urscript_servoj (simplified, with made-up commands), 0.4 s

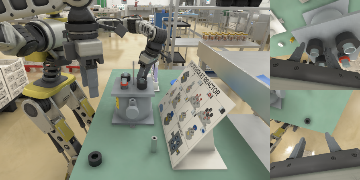R joints 136 65 -121 94 -71 100 -20, 420 -380 331, 0 0 -100, 71 -71 0, 58. L joints 93 12 -94 70 -72 102 -136, 447 49 197, -33 9 -94, -26 -97 0, 57. Torso joints 376. Base. Camera 641 -725 523, -26 85 -45, 96 29 1
right: servoj([2.3682, 1.1309, -2.1155, 1.6359, -1.2403, 1.7444, -0.3439])
right: rq_move(121)
left: servoj([1.6189, 0.2084, -1.6375, 1.2186, -1.2646, 1.7857, -2.3719])
left: rq_move(122)
set_torso([0.376])
set_base([0.000, 0.000, 0.0000])

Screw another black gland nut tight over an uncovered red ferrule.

right: servoj([2.3733, 1.1268, -2.1124, 1.6295, -1.2363, 1.7525, -0.3455])
left: servoj([1.6329, 0.4339, -1.6408, 1.4374, -1.1638, 1.4949, -1.4691])
left: rq_move(111)
set_torso([0.372])
set_base([0.000, 0.000, -0.0001])
